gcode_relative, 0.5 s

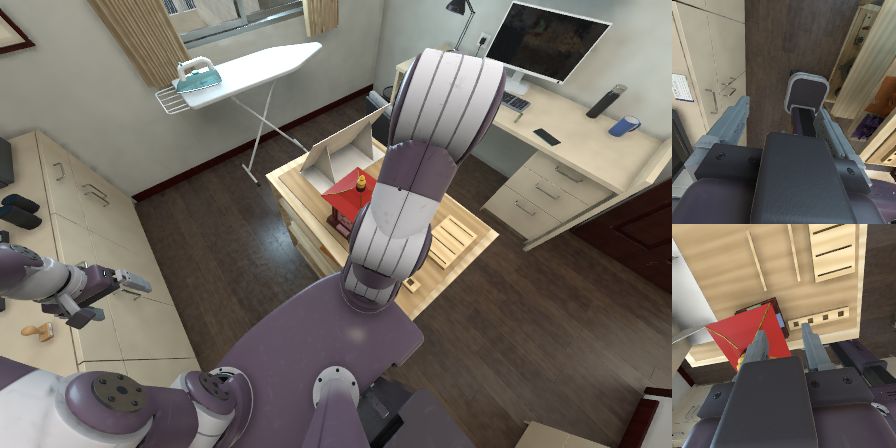R 212 -497 357, 1 -13 -99, -100 3 -1, 49. L 391 291 302, 0 0 -100, 0 -100 0, 94. Base. Head -38 60. Camera -6 -42 852, 39 -31 -87, -61 -79 0

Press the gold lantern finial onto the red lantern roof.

T1 G91 G1 X-33.2 Y-23.6 Z-23.9 A-0.1 B0.1 C-7.2 S48.6
T2 G91 G1 X-0.4 Y-0.3 Z0.2
